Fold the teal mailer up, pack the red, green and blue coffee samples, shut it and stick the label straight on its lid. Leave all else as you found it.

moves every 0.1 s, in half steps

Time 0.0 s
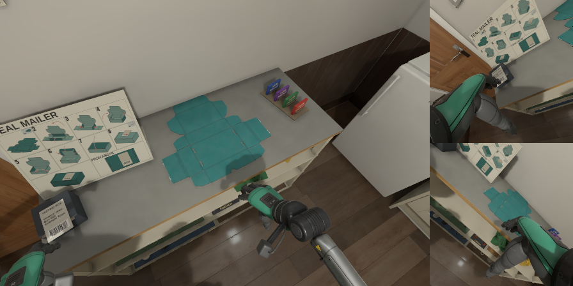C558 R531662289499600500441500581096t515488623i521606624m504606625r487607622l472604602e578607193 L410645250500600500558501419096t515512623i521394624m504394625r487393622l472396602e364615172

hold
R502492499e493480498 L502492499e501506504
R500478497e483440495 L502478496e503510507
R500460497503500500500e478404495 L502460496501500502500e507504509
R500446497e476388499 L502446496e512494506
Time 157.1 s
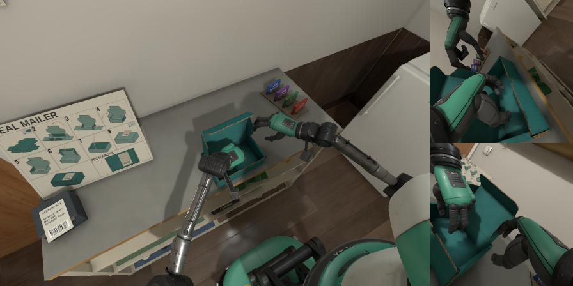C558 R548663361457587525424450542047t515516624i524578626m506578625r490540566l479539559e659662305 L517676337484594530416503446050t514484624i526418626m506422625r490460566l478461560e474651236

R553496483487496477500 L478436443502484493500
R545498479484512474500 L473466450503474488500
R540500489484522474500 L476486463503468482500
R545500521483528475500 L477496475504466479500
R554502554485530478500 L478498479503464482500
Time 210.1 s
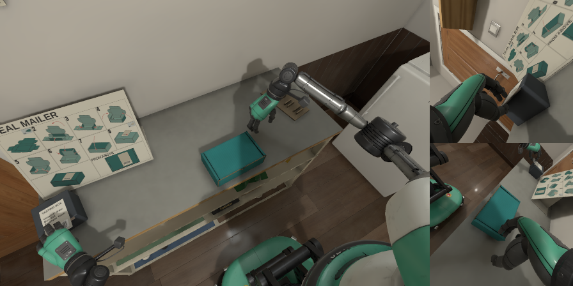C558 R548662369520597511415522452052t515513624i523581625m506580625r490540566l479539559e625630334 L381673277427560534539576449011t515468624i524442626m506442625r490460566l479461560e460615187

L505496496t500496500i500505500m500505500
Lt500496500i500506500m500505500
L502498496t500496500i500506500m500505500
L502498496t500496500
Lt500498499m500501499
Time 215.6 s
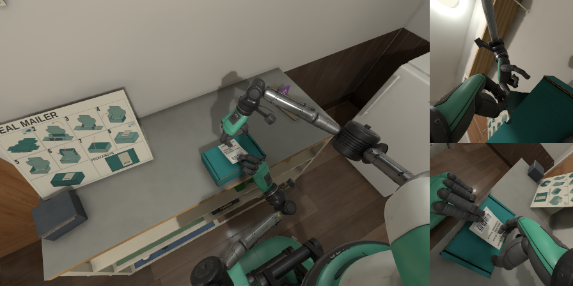C558 R523668358520597511415523452052t515513624i523581625m506580625r490540566l479539559e606630332 L527669337424524561504594467000t515461624i524449625m507451624r490457556l478458551e500669244

Li499505498m498508494e500498503
hold
R500500500
L500500500
hold
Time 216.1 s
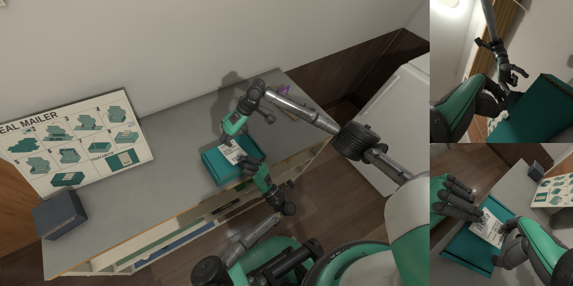C558 R523668358520597511415522452052t515513624i523581625m506580625r490540566l479539559e606630331 L527671337424525561504594467000t515461624i524449625m507451623r490457556l478458551e500669244

R500508500
R502522499500498500500
R503530500
R503526500 L500500503
R502522499 L498500504
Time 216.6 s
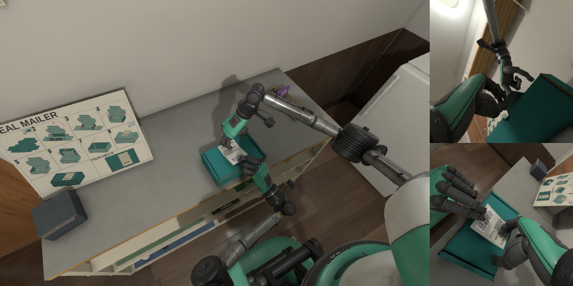C558 R523673358520597511416522451052t515513624i523580625m506580625r490540566l479539559e606632331 L527671337424525561504594467000t515461623i524449625m507451623r490457556l478458551e500669244

R500520497
R502520499
hold
Ri501503501m500503501
Ri501504501
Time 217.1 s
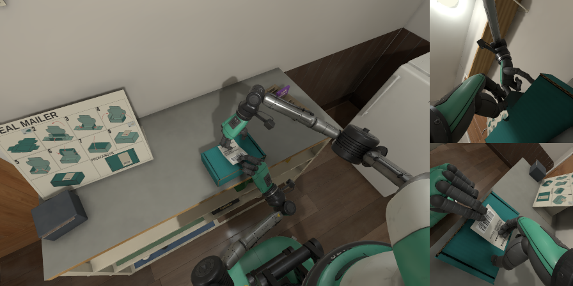C558 R522674357518598510415521451049t515513624i523578625m506578625r490540566l479539559e606633331 L527671337424525561504594467000t515461624i524449625m507451623r490457556l478458551e500669244

R504516502m500504501
Ri501505501m500505501
hold
Ri502506501
Rm500505502 L498500504
Ri502507501m501505502
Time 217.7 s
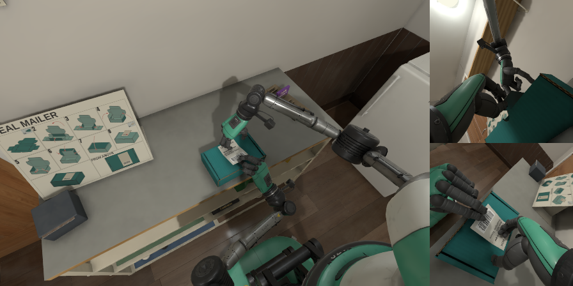C558 R522674357518598510415520451050t515514624i523578625m506579625r490540566l479539559e606633331 L527671337424524561504594467000t515461624i524449625m507451623r490457556l478458551e500669244

Rm500506502
Ri502507501
Ri501508500
L497500502497500500500t500490497i499503499m499506497
R503522500 L498496504484500493500t500497499i500501500m499502499
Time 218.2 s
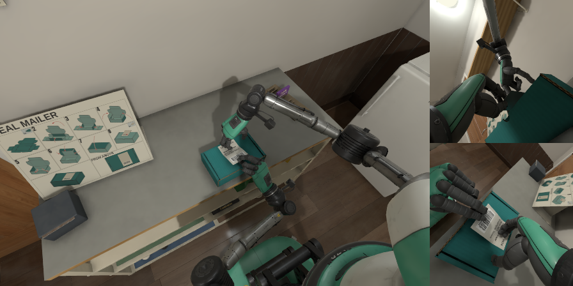C558 R522674358517598511415520451051t515514624i523579625m506580625r490540566l479539559e606633331 L527670337424526560505594466000t515461624i524449626m507451623r490457556l478458551e500669244

R503524500i502508501m500506502 L497492505472500484500t500501500i500499500m500499500
Ri502509501 L496490508465500479500t500502500i500499500m500499500
Rm500507502 L496490511464500480500t500502500i500498500m500498500
Ri502510501 L496490511463500479500t500502500i500497500m500497500e501496507
L496490511463500479500t500506500i500492500m501492500r500501501l500501501
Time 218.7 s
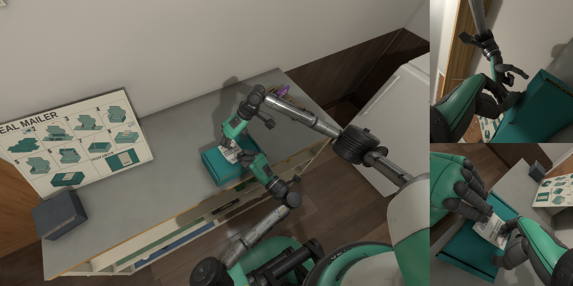C558 R522674358517598511415520451051t515514624i524578625m506579625r490540566l479539559e607633331 L526669339432555548520577440002t515464624i524446626m507448624r490457556l478458551e499669244

Ri502511500m500508502 L494492512464500478500t500511500i500487500m500488501r500501504l500502504
Ri502511500 L493496511464500480500t500512500i500490500m500489501l500501503
L495498509464500480500t500510500m499493501r500501507l501502503
Ri502511500 L496498508464500480500t499507500m499497501l501501504
Rm500508502 L497500505467504481500r500501505
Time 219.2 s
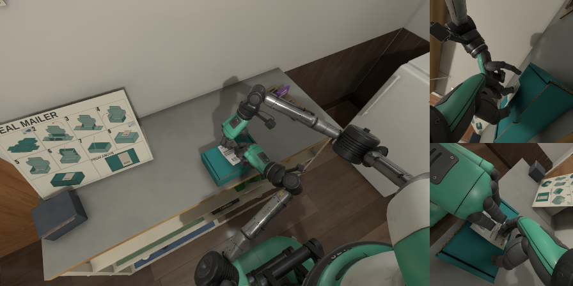C558 R522674358517598511415520451051t515514624i524579625m507580625r490540566l479539559e607633331 L526669340444578527531550419025t516476624i524435626m506435625r490459564l479461557e503668248

Ri502512500 L498500501471508483500e501492514
L503502495476514486500t498504501l500500502
L507502489483520491500t499500501
Rm500508502 L509508485489520496500t500494501
Ri502512500 L509506483496518498500t500492500
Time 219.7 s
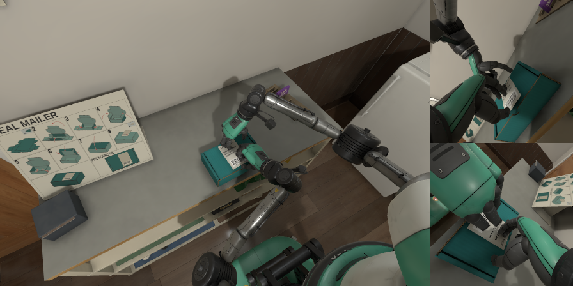C558 R523674358517598511415520451051t515514624i524580625m506580625r490540566l479539559e607633331 L528670337453586521522534409025t515475625i524435626m506435625r490460566l479461559e501667247

L511506481499514498500
Rm500509502 L509506483500510500500
Ri501512500 L507504489
L500502497500502500500
hold
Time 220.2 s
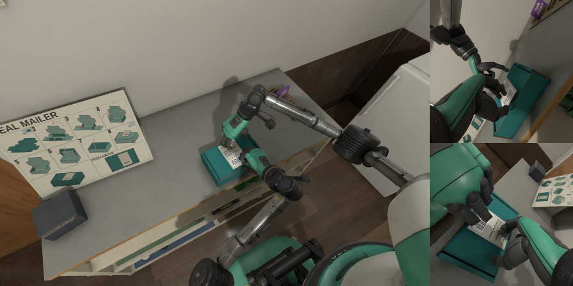C558 R523674358517598511415520451052t515514624i524580625m506580625r490540566l479539559e607633331 L530670334455586524516534407021t515471624i524435626m506435625r490460566l479461559e499668244

Ri502512500
R500524500
hold
hold
Ri501513500 L495504504
hold
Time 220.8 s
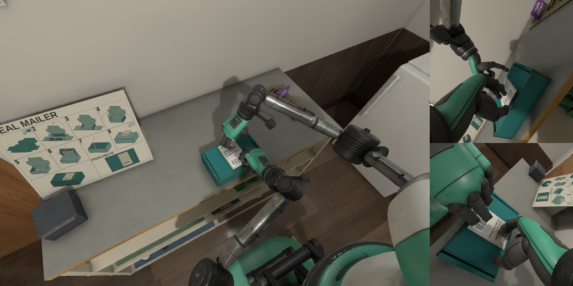C558 R523674358517598511415520451052t515514624i524580625m506580625r490540566l479539559e607633331 L530671334455586524516534407021t515471624i524435626m506435625r490460566l479461559e499668244

hold
hold
R500522500 L496500485507490499500
R500520500 L494500467513480500500
L494502454522476503500
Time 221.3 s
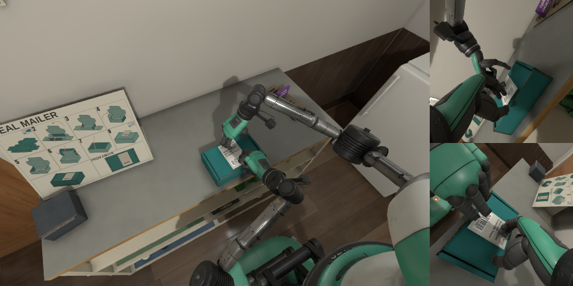C558 R523674358517598511415520451052t515514624i524580625m506581625r490540566l479539559e607633331 L529671331454585525522538410021t515471624i524435626m506435625r490460566l479461559e499670241

R500516500 L495508455528478506500
Rm500508502 L499528467533486509500
R499514498i502511500m500507502 L502548480536494510500e483506457
R500512497 L501562492536500512500e481504464
R501512494i501509500m500507502 L497562500536502512500e488502472
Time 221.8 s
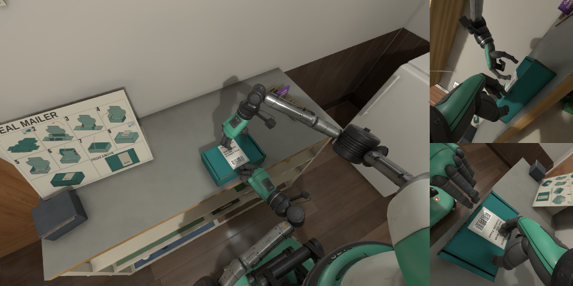C558 R523674358518598511415521451054t515513624i524584626m506582626r490540566l479539559e607633331 L529678324445572542527564428021t515471624i524435626m506435625r490460566l479461559e497672231

R507512484i501507500 L493550508530502512500
R516514469i501506500m500506502 L493532513522500508500
R522514460i501503500m501505501 L495518509512500506500
R526516459i501501500m501504501
R524516460i501498500m502503500 Li500499500
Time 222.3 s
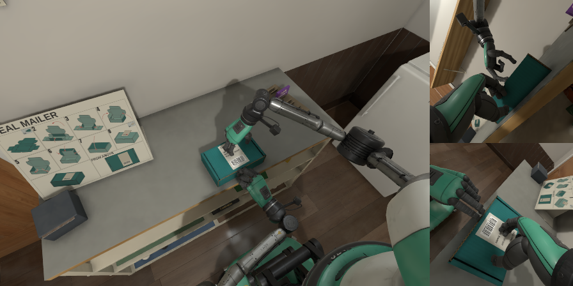C558 R526674351517598511415521451057t515513624i524588626m505583626r490540566l479539559e613636331 L528685326440559554521577440021t515471624i524436625m506435625r490460566l479461559e496673229

R524516463i501497500m502502500
R524516463i501496500
R521514465i501496500m501502501
R515514478i500496500m501501501
R508512491 Lm501501500
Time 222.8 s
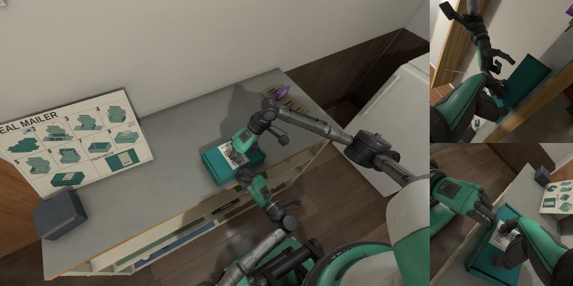C558 R531674343518598511415521451054t515513624i524582625m506582625r490540566l479539559e620640330 L528685326440559554521577440021t515471624i524436625m506435625r490460566l479461559e496673229

hold
Ri500498500m501502501
Rm501502501
R503510500 L500502503t500502500i500498500m500498500
R501490502 L506488485495500497500t500507500i500492500m500491500
R501466504e495478509 L514472460488500494500t500513500i500486500m500483500
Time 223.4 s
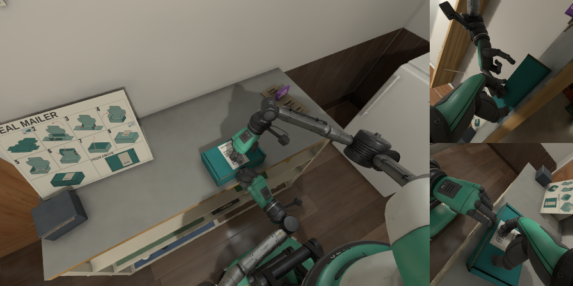C558 R531673343519598511416522451053t515513624i524579625m507582626r490540566l479539559e620640330 L529683324441561553522576439029t515475625i524431625m507431625r490460566l479461559e496673229

R509442511498504501500i500501500m500501501 L508458440486500496500t500516500i500483500m500481500
R521434517498506507500m499498499 L495452433489500496500t500518500i500483500m500483500
R541444529495512517500 L488466450493498498500t500515500i500487500m500488500
R562462540492518522500
R577478548488522527500
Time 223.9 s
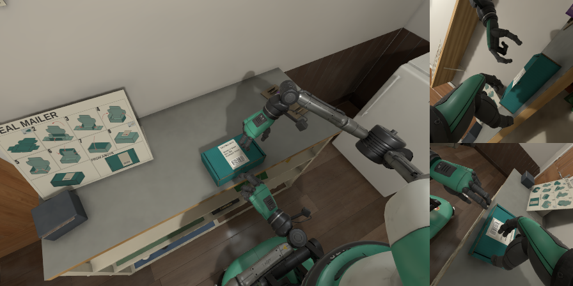C558 R540660350508600505409509459052t515513624i524580625m506581625r490540566l479539559e628636332 L528676313442566549524571434072t515497625i524410625m507409625r490460566l479461559e493672222

R582484547488522530500
R580488546490522529500 L502500499500500500500
R578492543490522529500
R568496537492518525500
R556500532492514519500
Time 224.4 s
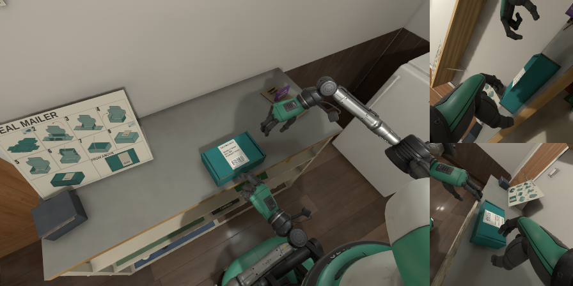C558 R558658360483599497404483476052t515513624i524580625m506581625r490540566l479539559e652640326 L529676313442566549524571434073t515498625i524410625m507409625r490460566l479461559e493672222

R533500519494508512500
hold
R501500502
hold
hold
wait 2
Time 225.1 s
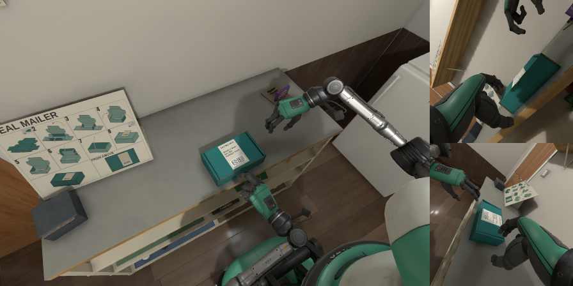C558 R561658362480598495404479479052t515513624i524580625m506581625r490540566l479539559e656640324 L529676313442566549524571434073t515498625i524410625m507409625r490460566l479461559e493672222

L502498499
L503498498
hold
hold
hold
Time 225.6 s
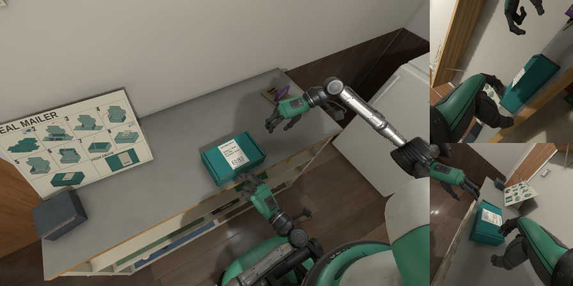C558 R561658362480598495404479479052t515513624i524580625m506581625r490540566l479539559e656640324 L529676312442566549524571434073t515498625i524410625m507409625r490460566l479461559e494672222

hold
hold
hold
hold
hold
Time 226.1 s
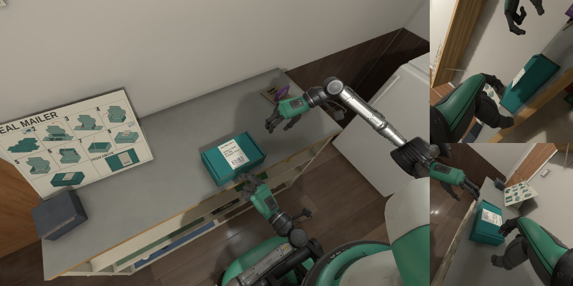C558 R561658362480598495404479479052t515513624i524580625m506581625r490540566l479539559e656640324 L529676312442566549524571434073t515498625i524410625m507409625r490460566l479461559e494672222

done
